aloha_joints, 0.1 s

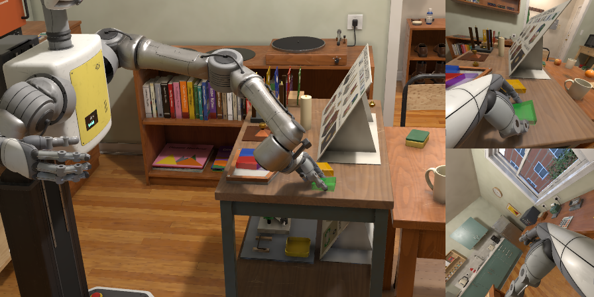R joints -31 33 81 139 -88 61 -102, 297 -466 343, 83 55 -10, 55 -84 -3, 104, tips 9 -10 133, 25 112 135, 7 113 135, -11 113 131. L joints 86 12 -91 51 -131 96 -6, 764 49 21, 66 10 -74, 16 -99 1, 21, tips 14 -24 134, 18 -76 135, 7 -47 77, -11 -44 69. Torso joints 705. Base. Camera 820 -1453 827, -20 88 -42, 98 20 -5
[1.497, 0.203, -1.585, 0.890, -2.289, 1.682, -0.100, 0.20, 0.014, -0.024, 0.134, 0.018, -0.076, 0.135, 0.007, -0.047, 0.077, -0.011, -0.044, 0.069, -0.532, 0.573, 1.410, 2.428, -1.530, 1.071, -1.784, 1.00, 0.009, -0.010, 0.133, 0.025, 0.112, 0.135, 0.007, 0.113, 0.135, -0.011, 0.113, 0.131, 0.705, 0.000, 0.000, 0.000]

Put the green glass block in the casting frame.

[1.503, 0.208, -1.584, 0.898, -2.286, 1.687, -0.101, 0.06, 0.017, -0.053, 0.125, 0.020, -0.048, 0.126, 0.007, -0.047, 0.074, -0.011, -0.044, 0.066, -0.533, 0.572, 1.410, 2.428, -1.530, 1.071, -1.785, 1.00, 0.009, -0.010, 0.133, 0.025, 0.112, 0.135, 0.007, 0.113, 0.135, -0.011, 0.113, 0.131, 0.705, 0.000, 0.000, 0.000]
